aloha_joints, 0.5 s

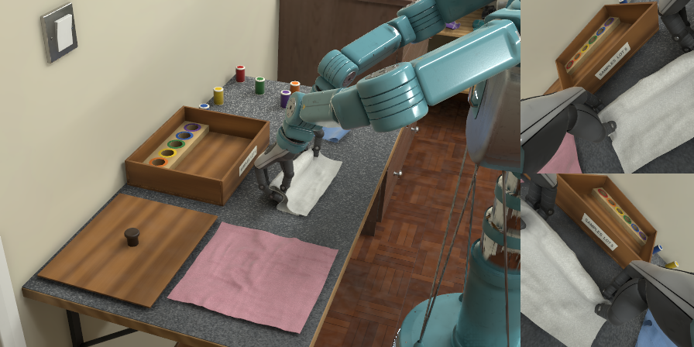R joints 63 -9 -83 56 35 -73 70, 494 89 28, -25 -1 -97, 97 0 -25, 1, tips 15 30 123, 19 45 123, 4 46 123. L joints 77 51 -103 93 53 -49 59, 494 282 29, -25 0 -97, -97 0 25, 0, tips 19 -47 121, 21 -64 124, 4 -47 124. Torso joints 336. Base. Camera 101 1450 845, 30 -79 -53, -93 -36 1
[1.335, 0.886, -1.806, 1.618, 0.923, -0.855, 1.038, 0.00, 0.019, -0.047, 0.121, 0.021, -0.064, 0.124, 0.004, -0.047, 0.124, 1.102, -0.162, -1.450, 0.972, 0.606, -1.277, 1.222, 0.01, 0.015, 0.030, 0.123, 0.019, 0.045, 0.123, 0.004, 0.046, 0.123, 0.336, 0.000, 0.000, 0.000]

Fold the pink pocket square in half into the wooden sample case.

[1.359, 0.867, -1.825, 1.589, 0.948, -0.846, 1.033, 0.52, 0.015, -0.013, 0.124, 0.021, -0.079, 0.125, 0.004, -0.080, 0.127, 1.154, -0.176, -1.516, 0.923, 0.687, -1.232, 1.230, 0.53, 0.015, 0.014, 0.125, 0.021, 0.079, 0.125, 0.004, 0.080, 0.125, 0.336, 0.000, 0.000, 0.000]
